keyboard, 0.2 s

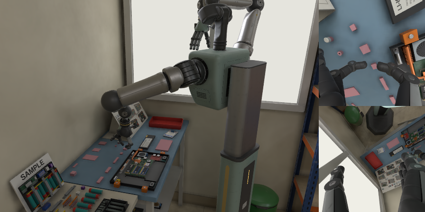R 256 187 1606, 0 100 0, -70 0 -71, 126, tips 0 -75 145, 23 74 147, 0 74 147, -23 74 147. L -208 754 1390, -6 100 7, 70 9 -71, 19, tips 0 20 129, 23 -102 130, 0 -18 131, -23 -102 129. Base. Camera 790, 0 34 94, 100 0 0

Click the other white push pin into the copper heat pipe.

L> a19 r1 w38 i1 j1
